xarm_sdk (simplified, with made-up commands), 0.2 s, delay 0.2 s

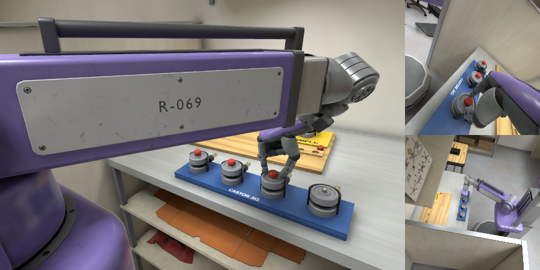R 484 -147 80, 0 0 -100, 3 100 0, 7, tips 14 29 122, 16 68 123, 7 33 71, -7 29 65, -17 30 58. Base. Camera 28 -292 365, 75 54 -39, 57 -82 -7
arm.set_servo_cartesian([484.3, -146.6, 79.7, -179.7, 0.0, 178.4])
arm.set_gripper_position(65)
arm.move_thumb(14.5, 28.5, 122.0)
arm.move_index(15.6, 68.5, 122.8)
arm.move_middle(7.1, 32.8, 70.8)
arm.move_ring(-7.4, 29.1, 65.2)
arm.move_little(-17.5, 30.4, 57.8)
base.move(0.0, 0.0, 0.0)

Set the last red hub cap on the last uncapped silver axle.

arm.set_servo_cartesian([484.6, -146.6, 91.3, -179.7, 0.0, 178.4])
arm.set_gripper_position(112)
arm.move_thumb(14.6, 25.3, 122.0)
arm.move_index(15.5, 69.6, 122.6)
arm.move_middle(6.6, 35.3, 84.6)
arm.move_ring(-8.1, 30.8, 76.0)
arm.move_little(-17.9, 30.8, 68.6)
base.move(-0.1, 0.1, 0.0)
